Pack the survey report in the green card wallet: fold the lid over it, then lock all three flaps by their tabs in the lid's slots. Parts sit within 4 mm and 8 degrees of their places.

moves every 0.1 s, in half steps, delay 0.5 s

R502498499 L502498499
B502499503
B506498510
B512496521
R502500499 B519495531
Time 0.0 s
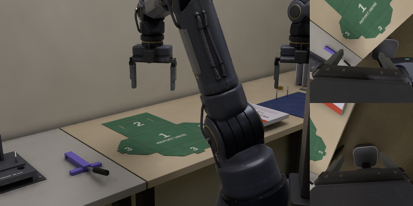C517 R611583558500600500597500474110e653512494 L501581555500600500597500474110e521504481

B525493540
B530492550
B535491558
L502498496 B540490566
B543489571
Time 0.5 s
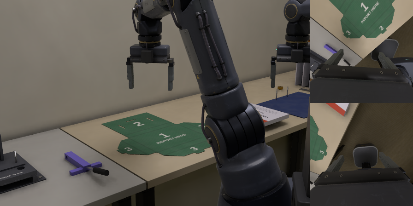C517 R607583563500600500598500479110e653512501 L498581554500600500598500479110e522504482

B546489576
B549488581
B550488582
B550488582
B549489582
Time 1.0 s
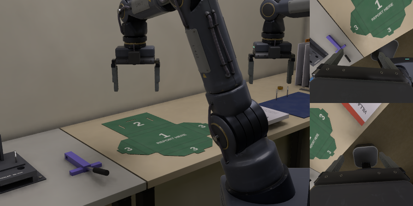C517 R591583581500600500600500501110e649512530 L486581549500600500600500501110e525504483

B547489579
B546489576
B544489572
B539490565
B535491559
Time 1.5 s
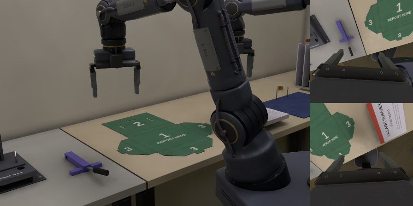C517 R562584599500600500595500531110e633512568 L472581537500600500595500531110e529504486

B530492550
B524493540
B519494531
B512496520
B506498510
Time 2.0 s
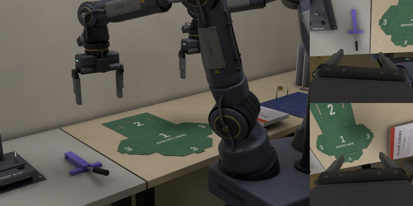C517 R535583607500600500584500554110e611512594 L463581524500600500584500554110e531504488

hold
hold
hold
hold
R503502500 L503500500
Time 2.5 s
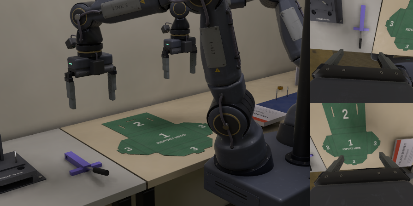C517 R524583608500600500578500562110e601512603 L461581518500600500578500562110e532504490

R503510500e500512500 L503510500e500512500
R503526500e500530500 L503528500e500530500
R503544500e498544501 L503544500e498542501
R502552499e498546501 L502550499e498544501
R504550499e498544501 L503550497e498544501
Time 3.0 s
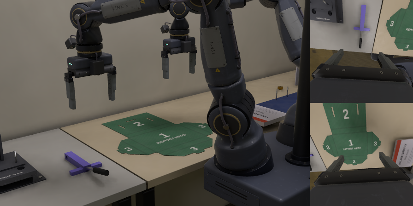C517 R524584608500600500578500562110e601512603 L461581518500600500578500562110e532504490

R504542499e500542500 L503542500e500542500
R503532500e502540499 L503532500e502540499
R502522499e500536497 L503520500e502536499
hold
hold
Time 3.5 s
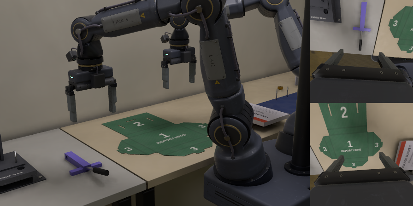C517 R524595608500600500578500562110e601522604 L461592518500600500578500562110e532514490

R503498500
hold
hold
R532504512500500500460 L537504529500500500460
R559508523500500500460 L572508560500500500460
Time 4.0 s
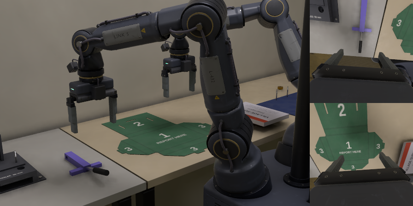C517 R524600608500600500578500562110e601529603 L461597518500600500578500562110e532521490

R574506531500500500460 L592508577500500500460
R573508530 L589508574
R570508530500500500460 L588512572
R571508528500500500460 L588510572500500500460
R569508528500500500460 L585510572500500500460
R571510528500500500460 L586510574503500500460
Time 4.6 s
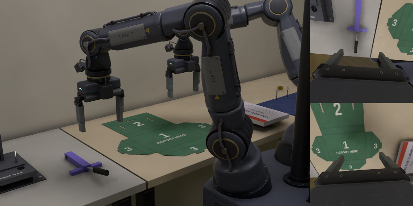C517 R531601611500600500578500562110e609526604 L470598526500600500578500562110e537520488

R570508530500500500460 L586510574502500499460
R571508528500500500468 L588510572502500499460
R570508530 L588512572
R569508528 L587510571
R569508528 L585510572
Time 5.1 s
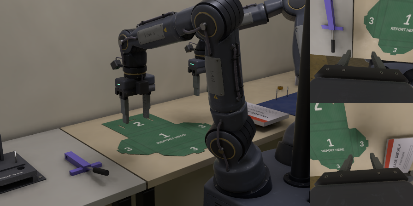C517 R549603619500600500578500562040e625523604 L493601545500600499578501562048e538521485

R570510527 L585510572
R569508528 L584510571
R570508527 L585510572
R569508528 L584510571
R569508528 L587510571
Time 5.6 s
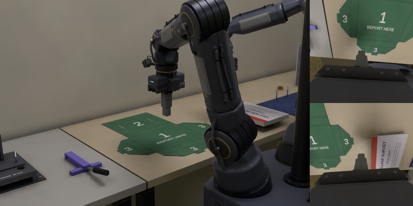C517 R568606626500600500578500562000e639521600 L516604564500600500578500562000e528521493

R569508528502502499500 L585510572
R569508528 L585510572
R570508527 L585512572
R566510525 L584512571
R563512525500500500500 L584510571e527528600
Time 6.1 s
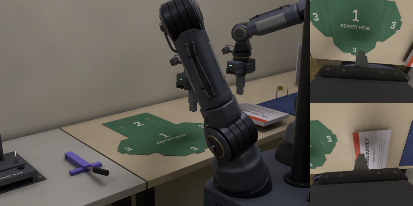C517 R586609634500600500578500562000e649521595 L538607583500600500578500562000e518524515

R559514523 L582510569
R550518518 L577516566
R540524516 L571522558
R528532511 L549536542
R515534505 L527546522
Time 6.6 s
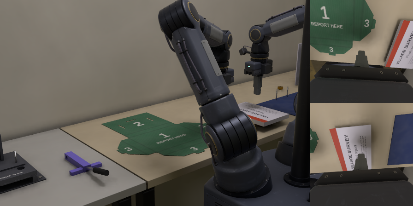C517 R606612642500600500579500562000e654521590 L563611605500600500578500562000e522529542

R507522499 L509534508
L503512500500502500500
R500498497
hold
hold
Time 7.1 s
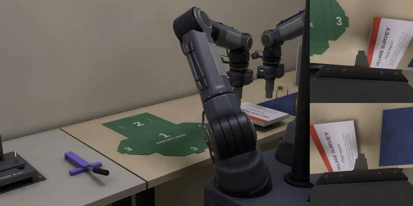C517 R615618646500600500579500562000e654521591 L578617618500600500578500562000e532536560

hold
L499496496
R499496496
hold
L497498497
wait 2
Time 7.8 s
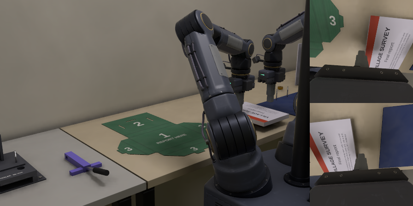C517 R615620646500600500579500562000e654521591 L579621618500600499579501562000e532537561

R497518497 L500518497
R496534495 L502536499502500499500
R496538495 L503540500
R496532495 L503532500
R494520492 L507518502
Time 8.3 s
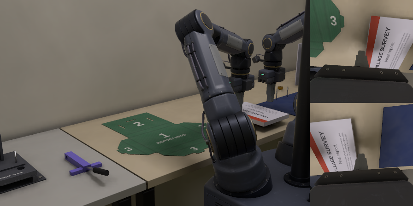C517 R615620646500600500579500562000e654521591 L579620618500600499579501562000e532537560

R491508489 L510506505
R487498488 L512500508e505510512
R487498488 L512500508e506510513
R487498488 L512498508e505506509
Le505504506
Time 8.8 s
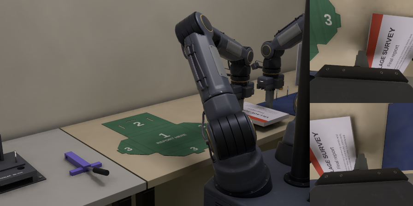C517 R614628646500600500579500562000e651522595 L579628618500600500579500562000e533539563

L512500505503500497500
hold
R488498489 L512498505
R488492489 L512492505
R488486489497500503500 L511486507
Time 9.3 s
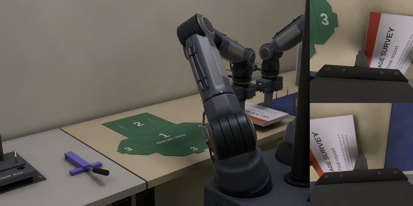C517 R613628645501600501579498561000e650522595 L580629619499600499579502562000e534541565

R484480485497502503500 L507478505505504496500
R476478478497506503500 L497474503505508496500
R467480468498514504500 L479476500505516496500
R457484458498522504500 L465480499506522495500
R443488449498528504500 L449486496503530495500
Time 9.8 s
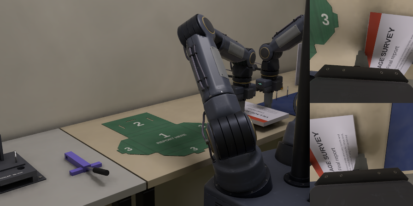C517 R613627645502600501579498561000e651522595 L580628619498600498578503562000e534540565

R434494441498534504500 L439490494503536495500
R428496438498536504500 L437492494503538495500
R427496436497536505500 L438494492503538495500e445506473
R426496437497536505500 L441494492502538496500e450510475
R423496437500536506500 L439494494502538496500
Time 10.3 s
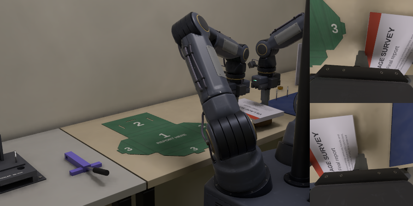C517 R606624638502600501587498548000e652521592 L570624618498600499587503549000e527539560

R423496437500536506500 L445494494503538495500
R423494440500536506500 L448494492502538496500
R419494442500536506500 L448496492502538496500
R417496442501536507500 L450496490502538496500
R415500444501536507500 L451500489502538496500
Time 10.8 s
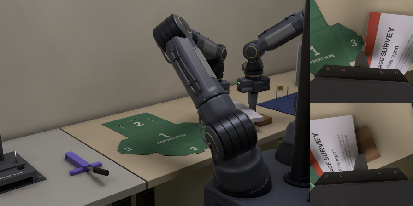C517 R591624623503600500598497517000e647521595 L550624616498600499598502518000e514540553

R414502442501536507500 L453506488499538496500
R411504445501536507500 L454508489499538496500
R409506446501536507500 L456510488499538496500
R408506447501538507500 L457510487499538496500e466520479
R408506447502538506500 L457510484499538496500e466522479
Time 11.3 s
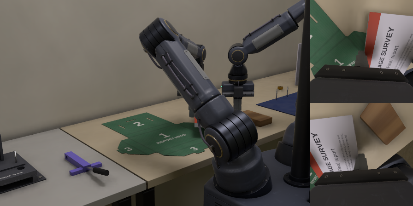C517 R573625609503600500599497485000e635521599 L532624614498600500599502485000e505541545

R406506449502536506500 L459510483499538496500
R406506451502536506500 L460510481497538497500
R404506455504538507500 L462512480497538497500
R407506458504536507500 L465512477497538497500
R415506465502532506500 L471510478496534495500
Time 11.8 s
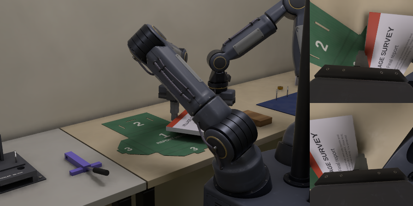C517 R553628594503600499588497453000e615523599 L516627613498600501589502454000e497546540

R425504474502528506500 L478508480495528497500
R444500487504520507500 L487506482495520497500
R463498497504514507500 L497502484496512498500
R478496505 L505500488497506497500
hold
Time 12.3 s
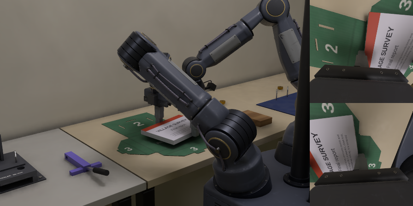C517 R532631580503600499570497428000e594528591 L503630610499600502570502428000e491549535

L512500490
L512500490495502497500
hold
hold
R493502514 L513508491
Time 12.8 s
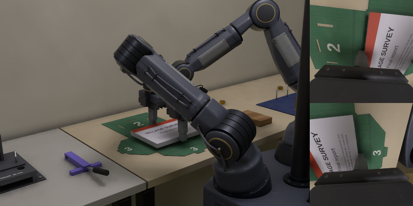C517 R525632576502600499562498422000e589530588 L499631609498600502562503422000e490550533

R493510514 L513516491
R492512515503502503500 L513516491
R493506514 L512512490
R495500510 L509506492
R500498506e501498504 L505502496
R503498500e504496502 L501500502
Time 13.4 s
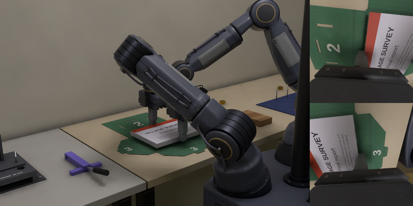C517 R525633576502600499562498422000e588530588 L500632609499600502562502422000e490551534

R506494495e509494498 L498496507
R511480491e515490495 L495482510
R509468489e520488496 L495468510
R508476494e514492498 L497474505
R503490497e506498500
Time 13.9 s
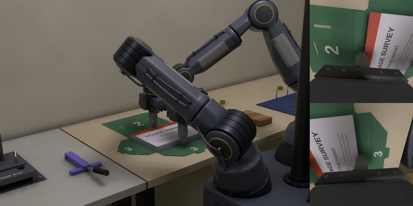C517 R525634576501600499562498421000e588530588 L500634609499600501562501421000e489552535

Re498500501
L503498500
hold
hold
R504500499 L503498500
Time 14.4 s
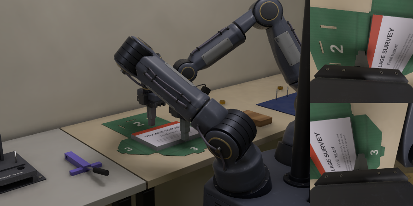C517 R527630575500600500561500421000e591528587 L498630611500600500562500421000e490552536

R506500500 L506498500
hold
R503498500
hold
hold
R501476502500494503540 L487488519500496500540
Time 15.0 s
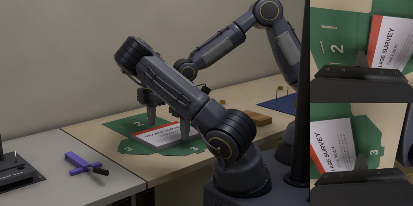C517 R527630575501600500561499421000e591528587 L499630611500600500562500421000e490552536

R500456506502488506540 L473476536503492500540
R499460511502478509540 L470478542503484500540e499518527
R498476513502468512540 L471484537503478500540
R499490517500466513538 L476492534503474500540
R499494517500466513500 L478494529503472500534
R499496514502466514500 L481496527503470500500
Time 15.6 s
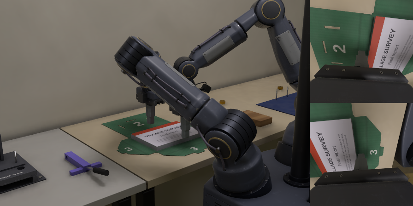C517 R527624576498600501566502425008e594527588 L495627616500600501565501424005e490553538

R496498514502466514500 L481498524503470500500
R499498514502464514500 L481498524504470502500
R497498515500464513500 L482500526504470502500
R499498514500466513500 L482500526503470500500
R499498514503466513500 L483500523503470500500
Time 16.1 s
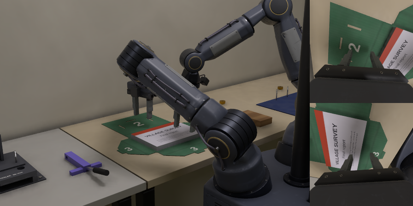C517 R526622580487599499584510446053e600525592 L489626624500600503580501440060e491556545

R499498514503466513500 L483500523503470500500
R498498513502466514500 L481498524503470500500
R498498513500466513500 L481498524503470500500
R499498514500466513500 L483498523503472500500
R499498514500466513500 L483500523503472500500
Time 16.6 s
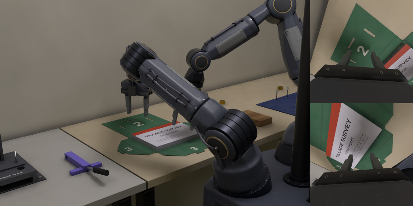C517 R525622583476597495595522476053e605525599 L484626631499600505594503465060e493558550

R499498514502466514500e514516541 L482500526504470502500
R499498511503466513500 L481498524504470502500
R499498511502466512500 L480498522503472500500
R499498511500464513500 L481498524503470500500
R499500514500464513500 L483500523503470500500
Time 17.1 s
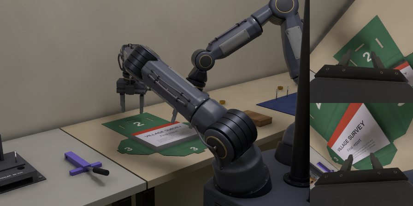C517 R524622587467594487594534506053e610527607 L479626637498600507600503491060e495562556

R500500513502464514500 L483502523503470500500
R501504510502466514500 L480502522503470500500
R499514508502472512500 L483506523503472500500
R501522507501480507500 L484512521504474502500
R500522503501488504500 L486524517503478500500
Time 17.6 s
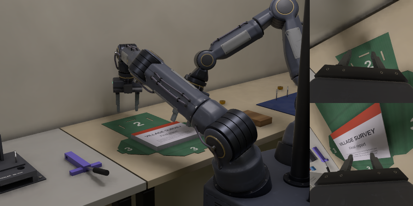C517 R524622591462590477582544536053e613532617 L473626644495600508598503519060e498567563

R502516499 L489532512503484500500
R502514499 L494534505
R502512499 L500526497
R502514499 L508516491
R502514499499500498500 L510504487
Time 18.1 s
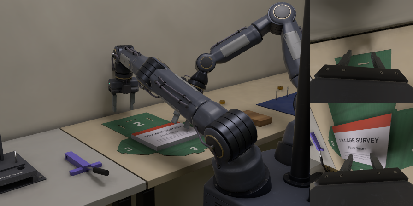C517 R523626593460587469568550553053e614537625 L468629650493599510591502542060e503575572

L510502487e486492486
Le490502495
hold
hold
L505496496505500490500
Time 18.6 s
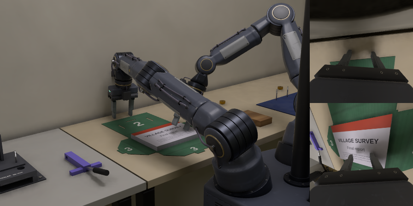C517 R523626593461587469568550554052e614538625 L469635650492599510589502546060e501575570

L505490493513500481500
L506486492516492476500
L509486489512482477500
L509486489506476482500
L509480492502478487500
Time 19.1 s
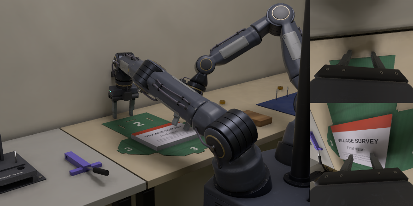C517 R523627593461587469568550554052e613538625 L469635649494599512588499547060e499575568

L511462491505488488500
L512442490510502487500
L518432482508510491500
L522426476505514496500
L525424471503516500500
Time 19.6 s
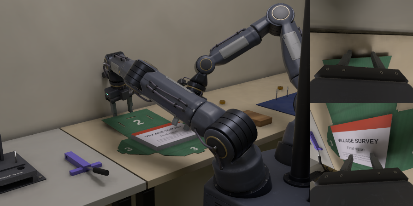C517 R523627593461587469568550554052e613538625 L469632648507597522578480559061e493573561

L528426465503516500500
L532428460500514503500e502456459
L536432456500510506500e502454453
L541440449497504505500
L544446444497502505500
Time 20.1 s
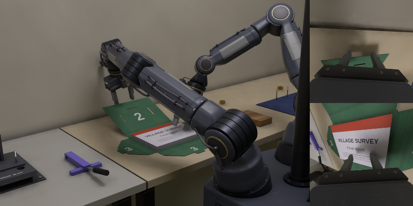C517 R523627593461587469568550554052e614538625 L473615644514595527581473552060e492564554

L549454437495502504500
L552462435
L557470431498500501500
L554480431
L554490431497498500500
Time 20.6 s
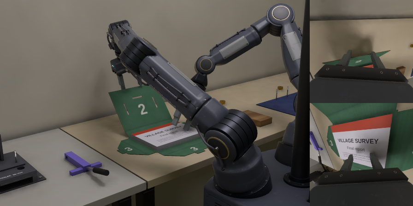C517 R523627593461587469568550554052e614538625 L483598632512596526586477545060e493550541

L551496436497496500500e521468438
L532498460499496498500
hold
L502500499
hold
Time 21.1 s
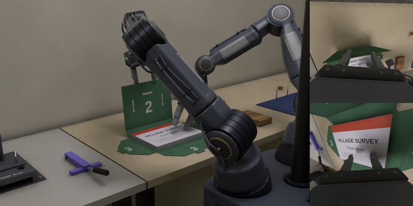C517 R523627593461587469568550554052e614538625 L496591614511596525586479546060e499537522

R502510499 L505500496
R502498499 L514500486498502501500
R505482503 L522502473498506501500
R527476529 L527506467500506503500
R551478557 L528508465500506503500
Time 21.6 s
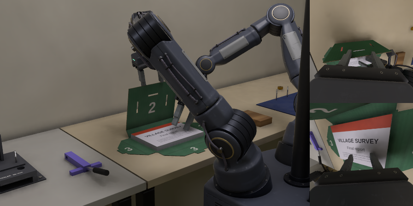C517 R523627593461587469568550554052e613538625 L500591609511596524585478547060e500535517

R562486573e575502517 L530512464500506503500
R564488575e573504514 L530516464498506504500
R562488573e566502507 L531522463498508504500
R560488567e560500499 L533526459498508504500
R539492543 L535534455497508505500
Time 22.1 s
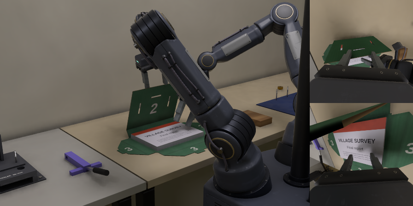C517 R528623599461587469568550554053e621537626 L505593603510597524588480544060e504532511

L535542455497508508500
R500500500 L532550457495508510500
L530556461495508510500
L528560465494508508500
R499500498 L524560472494506508500
